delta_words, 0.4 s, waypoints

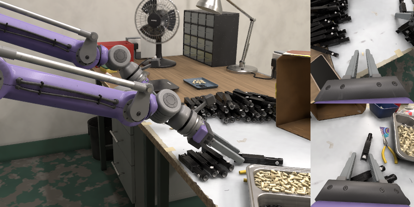R 214 418 803, 82 58 1, 1 0 -100, 39. L 41 377 1007, 66 75 -2, -3 0 -100, 22. Camera 1172, 0 32 95, 100 0 0

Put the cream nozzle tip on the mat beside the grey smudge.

R right 10 away 39 ccw 7 L left 22 up 64 away 1
